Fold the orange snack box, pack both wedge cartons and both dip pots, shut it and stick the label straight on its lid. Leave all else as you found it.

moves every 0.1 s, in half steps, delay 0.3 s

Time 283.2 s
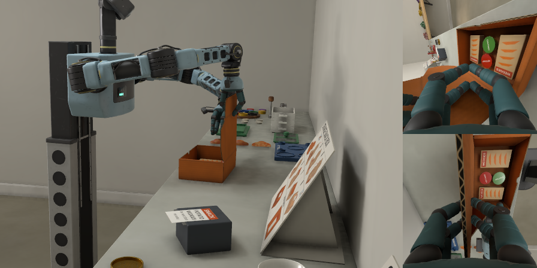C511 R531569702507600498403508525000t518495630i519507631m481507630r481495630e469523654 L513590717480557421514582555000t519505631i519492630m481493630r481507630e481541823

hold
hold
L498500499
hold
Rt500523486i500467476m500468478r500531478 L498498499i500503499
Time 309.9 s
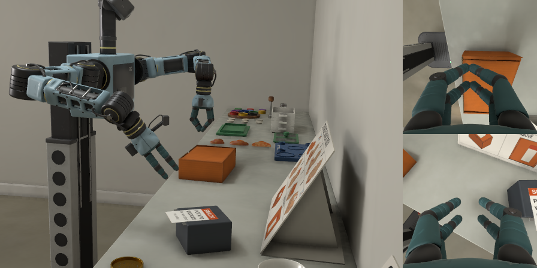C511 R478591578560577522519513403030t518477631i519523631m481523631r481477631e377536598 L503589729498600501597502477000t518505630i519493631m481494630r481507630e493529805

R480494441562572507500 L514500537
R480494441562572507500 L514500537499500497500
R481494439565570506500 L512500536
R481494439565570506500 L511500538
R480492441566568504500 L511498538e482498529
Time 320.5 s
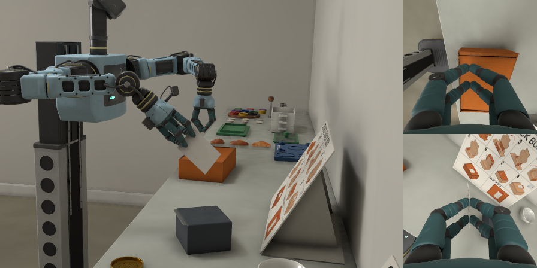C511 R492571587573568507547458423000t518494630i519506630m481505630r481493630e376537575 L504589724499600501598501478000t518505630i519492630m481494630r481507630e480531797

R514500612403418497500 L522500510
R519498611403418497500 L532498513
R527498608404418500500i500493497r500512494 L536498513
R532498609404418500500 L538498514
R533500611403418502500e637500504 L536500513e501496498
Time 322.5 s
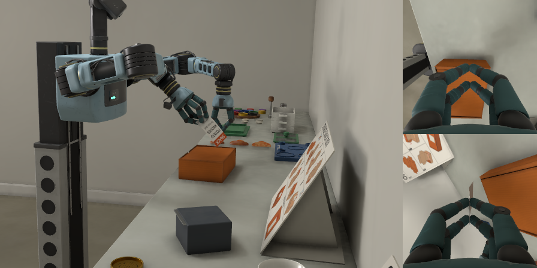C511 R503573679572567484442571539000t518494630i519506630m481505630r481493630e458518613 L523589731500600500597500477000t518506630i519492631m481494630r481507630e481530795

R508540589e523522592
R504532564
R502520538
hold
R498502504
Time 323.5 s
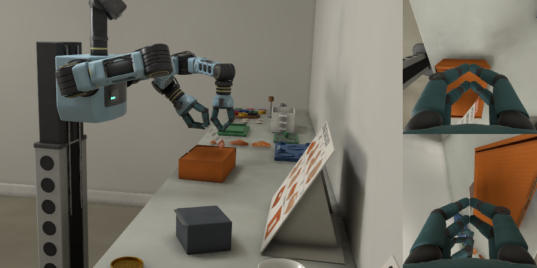C511 R505581701572567483435574515000t518494630i519506630m481505630r481493630e465521638 L523589731500600500597500477000t518506630i519492631m481494630r481507630e481530795

R496500495 L496498495
R497500494
hold
hold
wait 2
R504516497 L505500491500502500500
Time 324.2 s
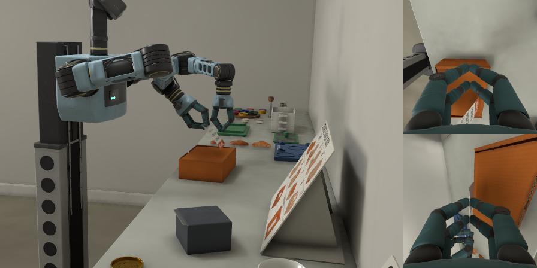C511 R505582700572567483435574516000t518494630i519506630m481505630r481493630e465521637 L523589731500600500597500477000t518506630i519492631m481494630r481507630e481530795

R506530497500502500500 L512502482500504500500
R507538495 L518504471
R504532497 L521506466
R498524499 L518506459
R494518499 L512510452
R486522501 L506512444i500503499
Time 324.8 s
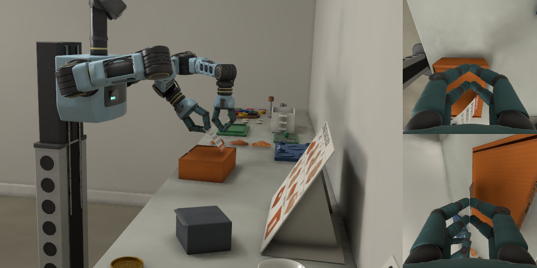C511 R506586700572567482435574516000t518494630i519506630m481505630r481493630e465523638 L525590728500600500597500476000t518506630i519492631m481494630r481507630e484530791

R477528504 L500514434
R472534505 L491514424
R472536505m500493497r500512494 L482516417e524500436
R472538505 L472520414
R474542506 L466522416
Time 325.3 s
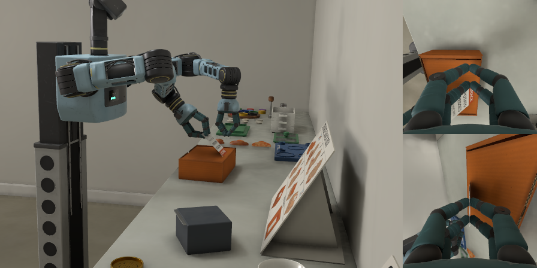C511 R504591700572567482435574516000t518494630i519506630m481505630r481493630e466526640 L527593717500600500597500475000t518506630i519492631m481494630r481507630e489532781

R477544504 L465526426
R482540504 L467530439
R487528502 L473534458
R493514501 L478536474
L483534489
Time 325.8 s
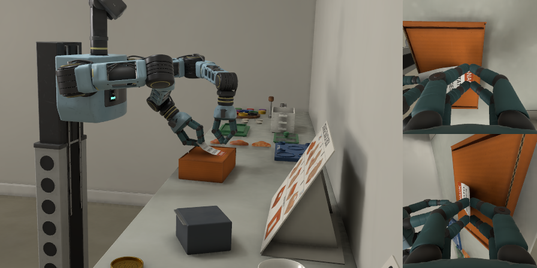C511 R500600701572567482435574516000t518494630i519506630m481506630r481494630e466531643 L522597701500600501597500476000t518506630i519492631m481494630r481507630e493533769

L489530496
L494524499
L496518500
hold
R498500499t500505498i500495498m500494498r500509496 Lt500495498i500508497m500508497r500492497
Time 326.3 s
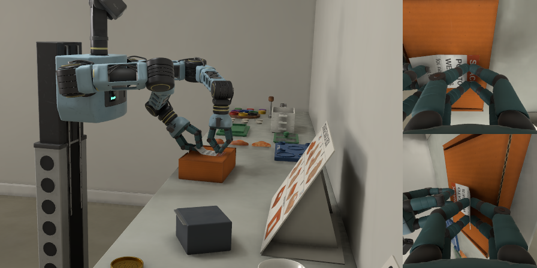C511 R499603701572567482435574516000t518494630i519506630m481506630r481494630e467532644 L519604696500600500597500476000t518506630i519492631m481494630r481507630e493536767

Rt500502499i500498499m500498499r500503498 L498512499t500492497i500512495m500512495r500488495
Rt500499500i500501500m500501500r500499500 Li500513494r500487495
Rt500497500i500503500m500503500r500497500 Lt500492497
Rt500495500i500504500m500505500r500495500
Lt500492497i500513494m500512494
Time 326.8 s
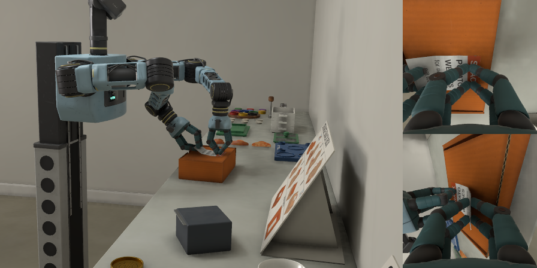C511 R498603702572567482435574516000t518493630i519507630m481506630r481493630e467532644 L519605696500600500597500476000t518505630i519493630m481495630r481507630e493536767

Rr500497500
Rm500502500 Li500514494
Lt500492497m500513494r500487495
R496498498500490500500
R492498498500482500500
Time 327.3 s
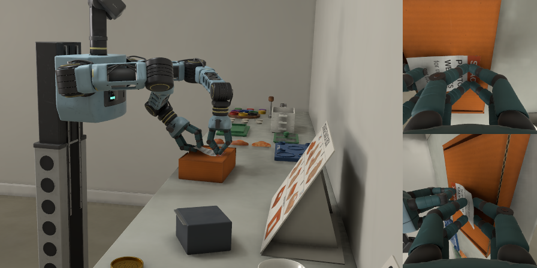C511 R498603702572567482435574516007t518488630i519511630m481511630r481488630e467532643 L519605696500600500597500476000t518504630i519493630m481495630r481506630e493536767

R489498499500474500500m500501499
R487498500500470500500
R484498500502472501500
R480496503502476501500
R477496504502482501500
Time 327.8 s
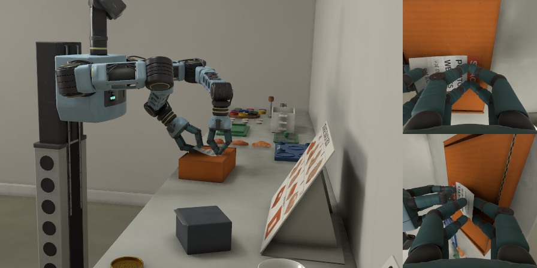C511 R498603701574567489434574510007t518488630i519511630m481511631r481488630e466530640 L519605696500600500597500476000t518503630i519493631m481495630r481506630e493536767

R483496502500488500500t500499500i500502500m500502500r500499500
R483498502t500499501m500502501r500498501
R479498505t500498501i500503501
R472498505r500498501
R468498508m500501501
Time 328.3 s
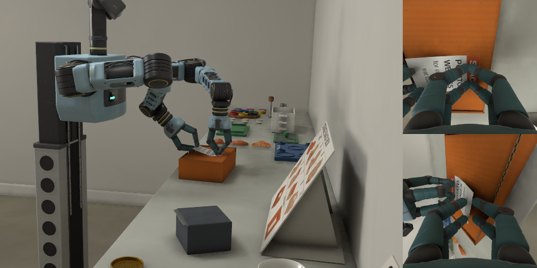C511 R495602702574567499433574501008t518488630i519512630m481513630r481488630e466528637 L519605696500600500597500476000t518503630i519493631m481495630r481506630e493536767

R467498507
R468498508i500501500
R477498505
hold
hold
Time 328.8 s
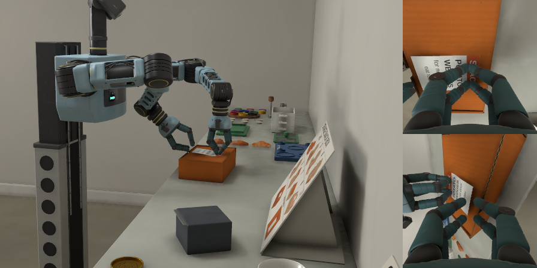C511 R489602704574567500433574500012t518486631i519514631m481514631r481486631e466529639 L519605696500600500597500476000t518503630i519493631m481495630r481506630e493536767

hold
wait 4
R501500498
hold
hold
R507492458503504515500t500488500i500512500m500512500r500488500 Lt500485492i500525487m500523487r500478487
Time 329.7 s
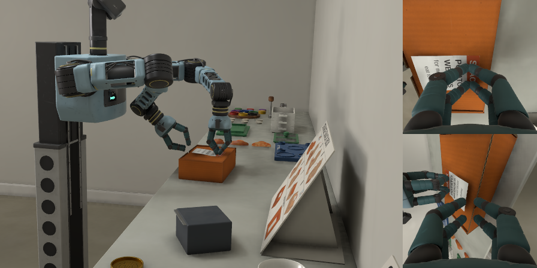C511 R487602704574567500433574500012t518486631i519514631m481515631r481486631e466529640 L519605696500600500597500476000t518503630i519493631m481495630r481506630e493536767

R508482418507510533500t500476500i500523500m500523500r500476500 L498510499t500477485i500536474m500535474r500467475
R485474389509514546500i500522500e468466357 L498496499t500473481i500540468m500539468r500462469
R458472386511516551500e455466357 L496484500
R455472386509518550500 L474482506i500540468
R469470385506518551500 L451486514
R491472383505520553500 L451504514
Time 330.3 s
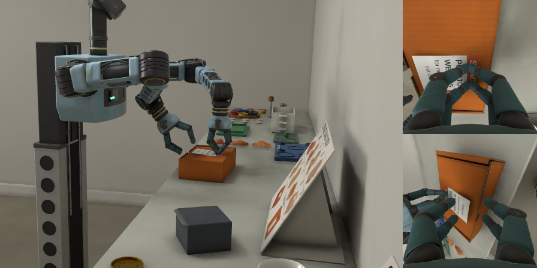C511 R486599689558581499419558508055t518464631i519535631m481535631r481465631e463524621 L519604696500600500597500476000t518502630i519493630m481496630r481505630e493536767

R508472381503518552500 L470520509
R518474380503516545500 L489522503
R521474377501514535500 L497512501e499500497
R521474377501510523500 L498492499t500479486i500534475m500532475r500468476e500490496
R519476385e428502440 L495482502t500485491i500526484m500524484r500476485
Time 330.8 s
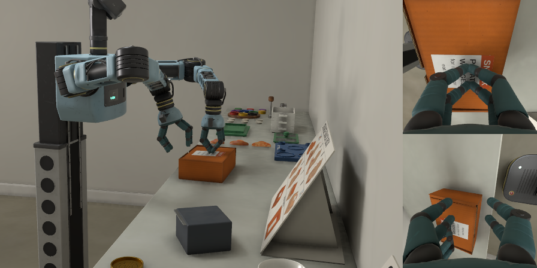C511 R483593666526596496406527520059t518462631i519538631m481537631r481462631e448522596 L512605698500600500597500476000t518503630i519493631m481496630r481505630e493536771

R514482416e449500461 L474480506t500491495i500517490m500515491r500485491
R504490455 L452488513t500498498i500507496m500506496r500495496
R500496484498500499500 L454510514t500501500i500502499m500501499r500500499
L471524511
L488524505m500501499
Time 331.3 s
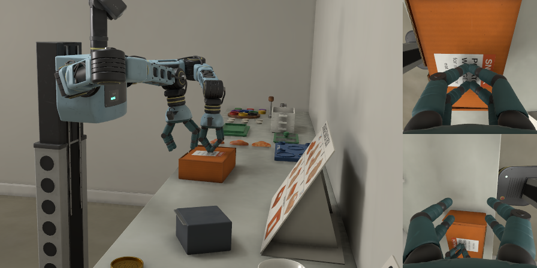C511 R487589645516599497404517524059t518462631i519538631m481537631r481462631e436523585 L509603698500600500597500475000t518504630i519493631m481495630r481506630e492533772

L497512501t500499499
L497494501t500494497i500510495m500509495r500490496
L493482501t500483490i500526483m500525484r500475484
L474480506t500474482i500537469m500537470r500464470
L455488512t500474482i500538469m500537469r500464470
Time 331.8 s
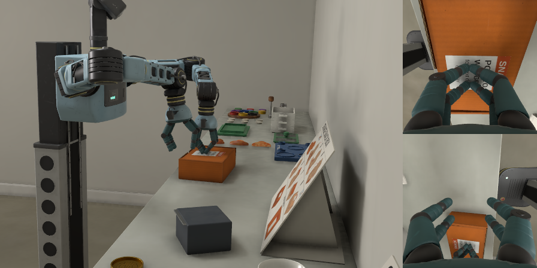C511 R487589645517599496405517524059t518462631i519538631m481537631r481462631e435523585 L506605700500600500597500476000t518506630i519493630m481494630r481507630e492534773

L457508513r500464471
L472524510
Lm500537470r500464471
Lt500474484
L498490499t500477485i500535473m500534473r500466474
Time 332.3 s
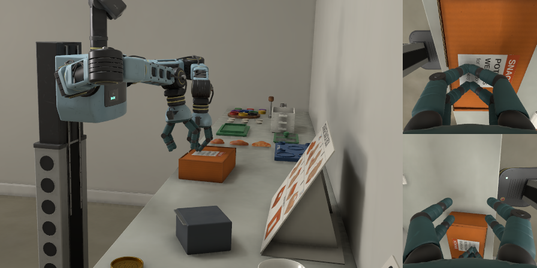C511 R487589645517599496405517524059t518462631i519538631m481537631r481462631e435523585 L500604701500600500597500475000t518503629i519494629m481496629r481505629e491534776

L498478499t500483490i500528481m500527481r500473482
L498476499t500489493i500520488m500518488r500482489
L499484502t500495498i500511495m500509495r500491495
Lt500501501i500501500m500500499r500500499
Lt500501501
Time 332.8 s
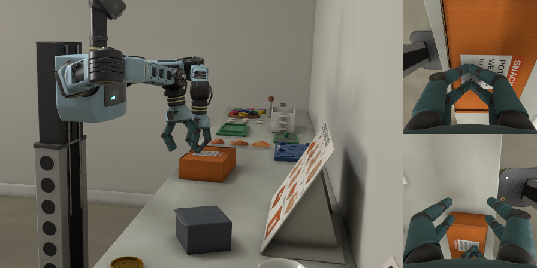C511 R487589645517599496404517524059t518462631i519538631m481537631r481462631e435523585 L500603701500600500597500475000t518504629i519494630m481496629r481506629e491534776

Lt500501500i500501499m500500499r500500499
Lr500499500
Lt500499499
Lt500494497i500509495m500508496r500492496
R496498503 Lt500502501i500498501m500496502r500503502
L498500504m500496502
hold
Lt500500501i500500501m500499501r500500501
Lt500499500i500501500m500501500r500498500
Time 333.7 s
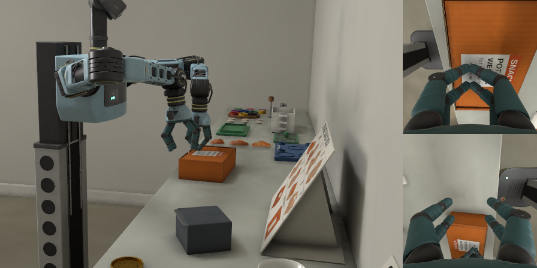C511 R487589645517599496405517524059t518462631i519538631m481537631r481462631e435523585 L500603701500600500597500475000t518507630i519492630m481493629r481508630e491534776

Lt500498500i500502500m500502500r500497500
Lt500495497i500509496m500508496r500491496
L502482513t500498498i500505497m500505497r500495497
L509452534t500512500i500490500m500490500r500510500
L516436563t500528502i500473502m500473502r500527502
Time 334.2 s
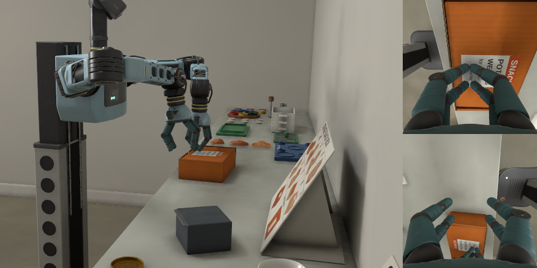C511 R487589645517599496405517524059t518462631i519538631m481537631r481462631e435523585 L500603701500600500597500475000t518507631i519493631m481492630r481507631e491534776

L522440589t500531501i500468501m500469502r500532501e463476580
L526458607t500522500r500525500
L530472617i500487499r500513499
L530482621
L530486624t501500500i500499500m500499500
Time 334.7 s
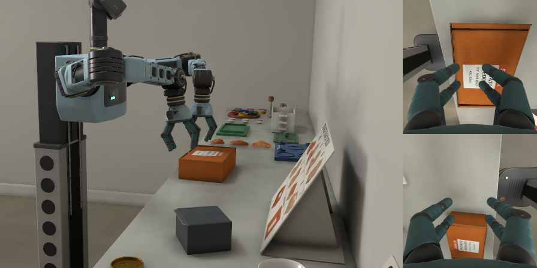C511 R487589645517599496405517524059t518462631i519538631m481537631r481462631e435523585 L503593714500600500597499476053t518536632i519467632m481467632r481533632e485530788

L530488624t500499500
L530488624
L530488621
L530488617
L524492598
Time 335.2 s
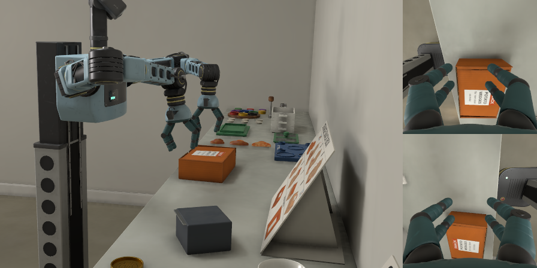C511 R487589645517599496404517524059t518462631i519538631m481537631r481462631e435523585 L509590739500600499597500475060t518538631i519462631m481462631r481538631e472532806

L515494565
L507496533
hold
hold
hold
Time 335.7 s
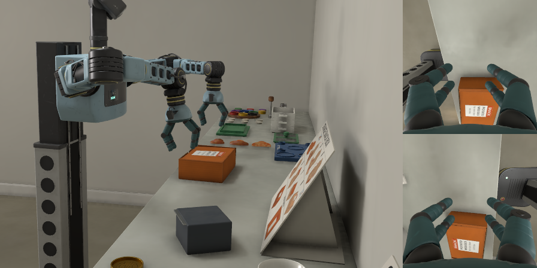C511 R487589645517599496405517524059t518462631i519538631m481537631r481462631e435523585 L514588757500600499597500475060t518538631i519462631m481462632r481538631e462534813

hold
hold
hold
hold
hold
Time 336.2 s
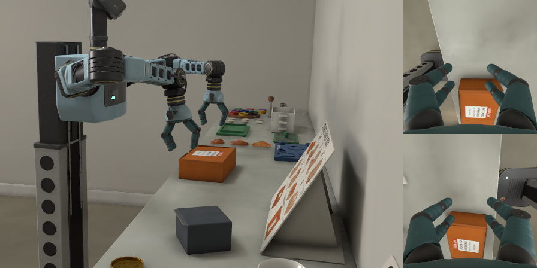C511 R487589645517599496405517524059t518462631i519538631m481537631r481462631e435523585 L514588757500600500597500475060t518538631i519462631m481462632r481538631e462534814

hold
hold
hold
hold
hold
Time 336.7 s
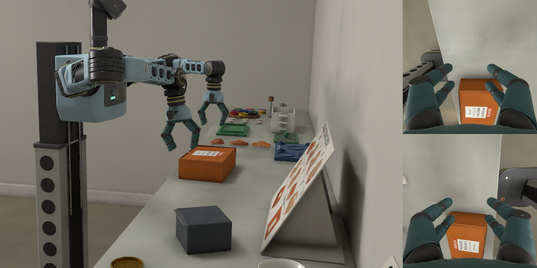C511 R487589645517599496405517524059t518462631i519538631m481537631r481462631e435523585 L514588757500600500597500475060t518538631i519462631m481462632r481538631e462534814

done
